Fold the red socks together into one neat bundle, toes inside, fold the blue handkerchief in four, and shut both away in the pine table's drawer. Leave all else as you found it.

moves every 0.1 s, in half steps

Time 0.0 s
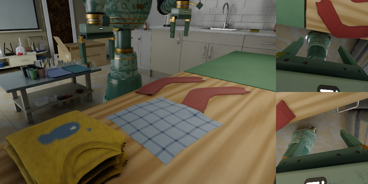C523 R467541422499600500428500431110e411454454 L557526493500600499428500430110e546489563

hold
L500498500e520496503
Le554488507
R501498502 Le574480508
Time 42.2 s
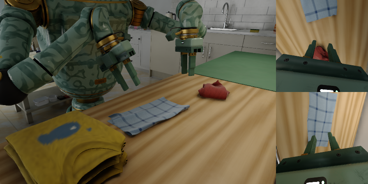C523 R502553386550585485578448465037e422547363 L554553418506599490473512596037e574524488

R583500537491462480500e536550555 L621502514513532502500e506492524
R581500536490462478500 L619502515513532502500e507482512
R575500535490462478500 L612500515513530502500e507478501
R569500531491462480500 L601500514513528502500e506476490
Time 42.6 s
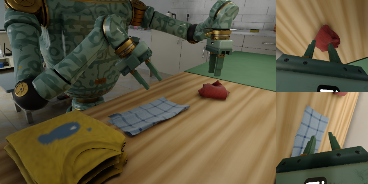C523 R519554394565576497576435492040e430554373 L580553422501600499497501600040e575521491

R554500525494472485500 L580500509509520500500e505478488
R537500519496484488500 L560500506506512499500
R520500512 L533500503
L509500500501502497500
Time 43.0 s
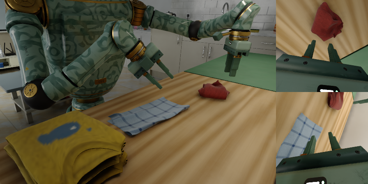C523 R528554398570571504571429505040e433555376 L594554423499600504507496600040e576518489

hold
L498498501499500498500
hold
B498500494
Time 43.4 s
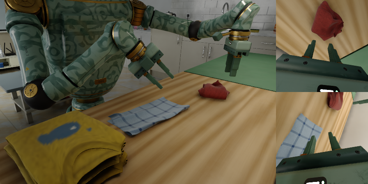C523 R528554398571571504570429504040e433556376 L594554423500600504508496600040e576518489

B494500484
B490500474
B487500464
B484501454
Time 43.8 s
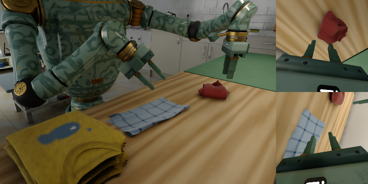C523 R519554394571571499571429499040e422556380 L587554415501600504515496599040e574518481

B480502445
B477502437
B476502431
B474502427
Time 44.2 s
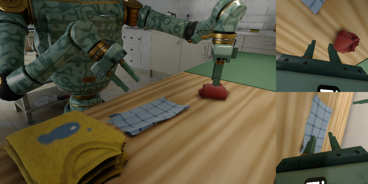C523 R496554388569571485569429486040e398556393 L566554396502600504534496594040e566518464

B473502424
B472503423
B472503423
B473502425
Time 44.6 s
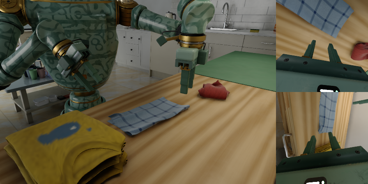C523 R466554388564571470564429470040e372556415 L536554379502600503555496584040e552518445

B475502429
B476502435
B478501441
B482501449
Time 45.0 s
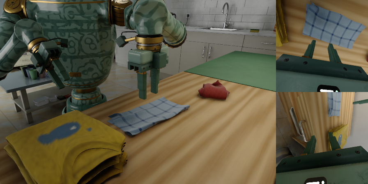C523 R444554392557571458557429459040e354556439 L511554370503600503569496572040e537518431

L500500500 B485501458
B488501468
B492501479
B497500490
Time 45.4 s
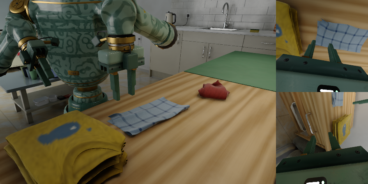C523 R429554398552570452552429452040e348556452 L493554368503600502577496563040e528518426

hold
hold
hold
hold
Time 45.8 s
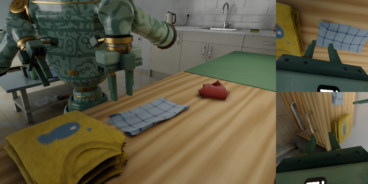C523 R428554397552571451551429452040e347556452 L492554367503600502578496563040e527518425

hold
R501532497 L496512497
R502568495500502500500 L490526494
R500594491 L485536490
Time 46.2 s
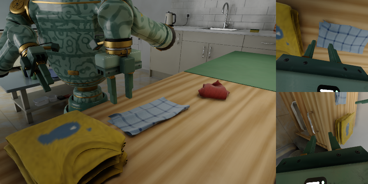C523 R429559397551571451551429451040e347558456 L492556367503600502578496563040e526520425

R503608489 L483542489
R511610483500502500500 L483544489500498500500
R517602477e521522527 L485540490
R523578474 L489532492
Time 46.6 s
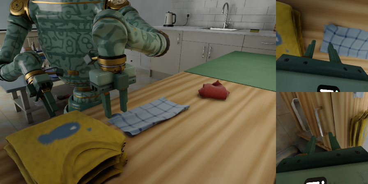C523 R431585392551571451551430450040e349564463 L488566364503600503577496563040e521526424

R523554476497502499500 L493524495
R516526487 L494512497
hold
R500500500500500500500
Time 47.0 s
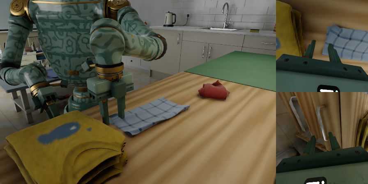C523 R434592389551571450550429451040e352565463 L486570363503600503577496563040e519528424

L501498502
hold
L505500504
R499498503 L527504517500498500500
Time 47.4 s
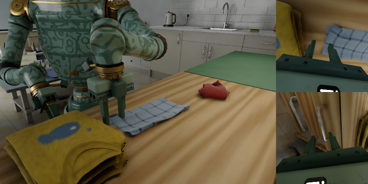C523 R434592389550571450550429451040e352565463 L487570363503600503577496563040e520528424

L546512527500496500500
L536524521
L511536508
L498530501
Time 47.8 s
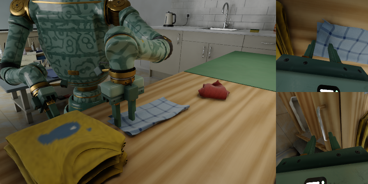C523 R434592389550571450550429451040e352565463 L494575367503600503576496565040e525531429

L498516501
hold
L501502502
hold
hold
